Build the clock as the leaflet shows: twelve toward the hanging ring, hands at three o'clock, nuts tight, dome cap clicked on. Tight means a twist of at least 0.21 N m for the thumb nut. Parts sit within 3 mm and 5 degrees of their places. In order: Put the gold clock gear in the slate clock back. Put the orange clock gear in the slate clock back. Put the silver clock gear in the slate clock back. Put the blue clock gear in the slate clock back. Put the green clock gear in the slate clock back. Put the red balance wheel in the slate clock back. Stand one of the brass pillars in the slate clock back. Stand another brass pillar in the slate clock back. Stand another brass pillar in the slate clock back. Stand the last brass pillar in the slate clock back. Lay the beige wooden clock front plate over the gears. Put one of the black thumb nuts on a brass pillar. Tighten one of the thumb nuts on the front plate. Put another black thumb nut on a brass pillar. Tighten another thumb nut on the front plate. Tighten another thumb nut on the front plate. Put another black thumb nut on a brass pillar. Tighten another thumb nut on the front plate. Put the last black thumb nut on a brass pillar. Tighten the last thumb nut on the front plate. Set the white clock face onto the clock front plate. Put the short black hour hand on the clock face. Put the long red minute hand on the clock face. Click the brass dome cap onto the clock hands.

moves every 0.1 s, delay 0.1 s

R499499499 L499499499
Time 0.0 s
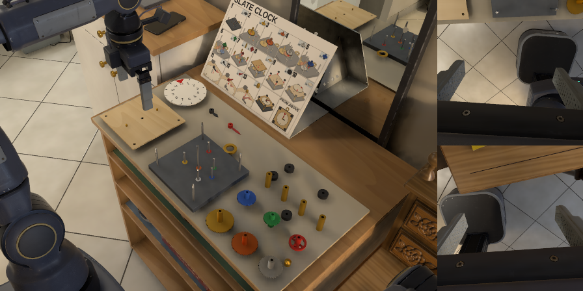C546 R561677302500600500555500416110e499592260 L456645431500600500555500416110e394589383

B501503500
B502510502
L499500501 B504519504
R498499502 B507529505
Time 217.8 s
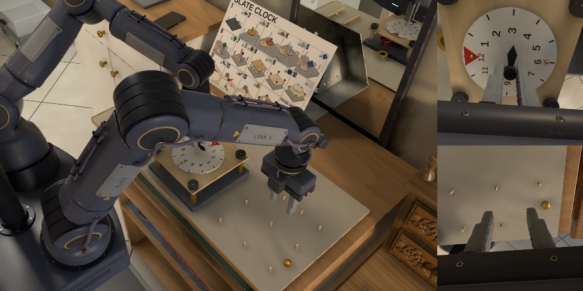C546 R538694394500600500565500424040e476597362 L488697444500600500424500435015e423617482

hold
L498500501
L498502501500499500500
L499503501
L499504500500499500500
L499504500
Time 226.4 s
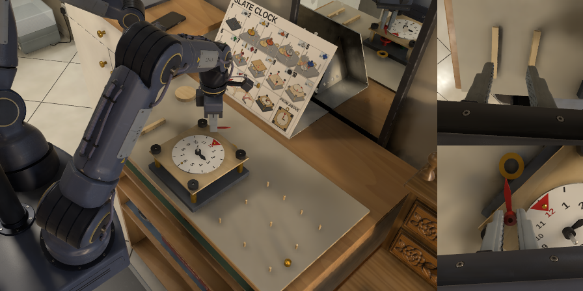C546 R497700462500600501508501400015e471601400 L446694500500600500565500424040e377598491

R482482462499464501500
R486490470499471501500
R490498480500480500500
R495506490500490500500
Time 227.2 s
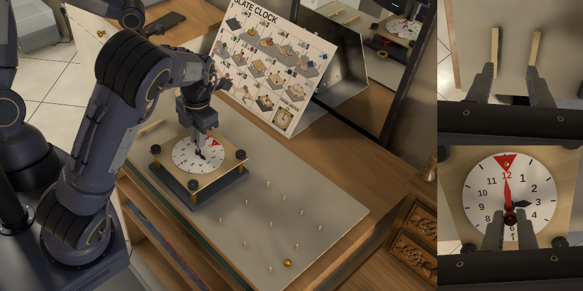C546 R489696444500600500565500424015e468594382 L446694500500600500565500424040e377598491

hold
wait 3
R500501500500501500500
R500503501
R500505500500501500500
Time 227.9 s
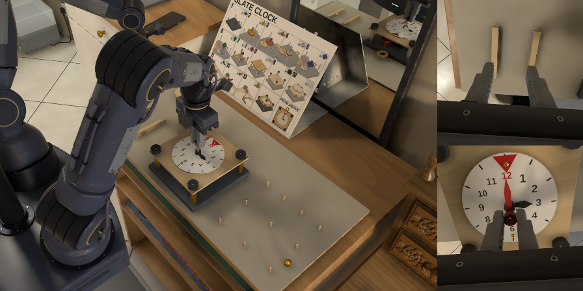C546 R489697444500600500564500423015e469594382 L446694500500600500565500424040e377598491

R500505499
R499504499
R499504500
hold
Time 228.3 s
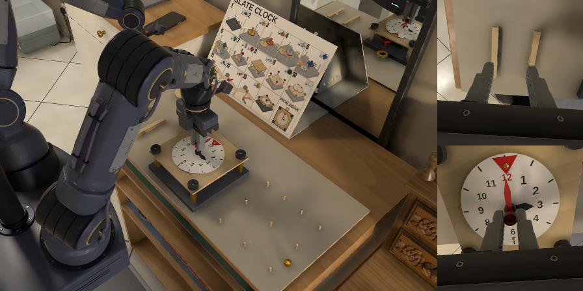C546 R489699444500600500564500423015e469594383 L446694500500600500565500424040e377598491

hold
hold
R500503499
R500507499
R500507499
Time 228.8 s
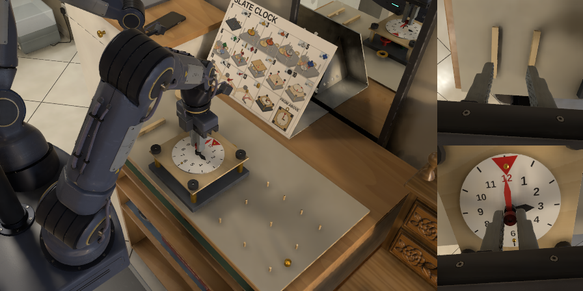C546 R489700444500600500564500423015e470595384 L446694500500600500565500424040e377598491

R500505500500500500514
R500503500500500500511
hold
hold
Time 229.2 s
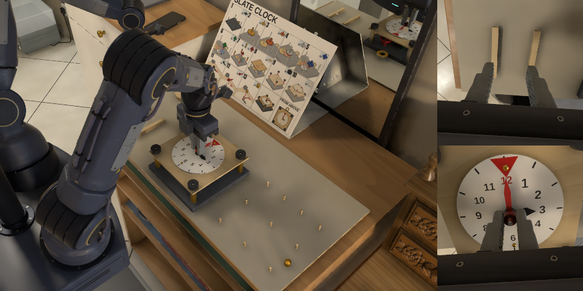C546 R489703444500600500564500423015e470595386 L446694500500600500565500424040e377598491

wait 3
R499499499
hold
hold
R499488498
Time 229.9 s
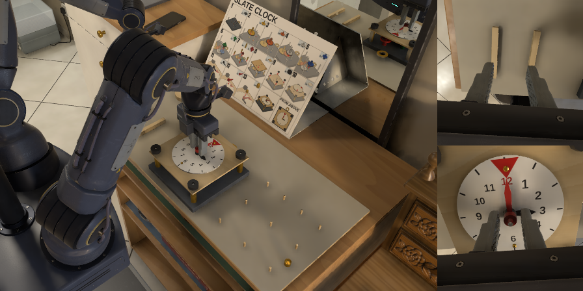C546 R489703444500600500564500423026e470595386 L446694500500600500565500424040e377598491

R502476495500500499506
R511475484
R520480472
R527494463
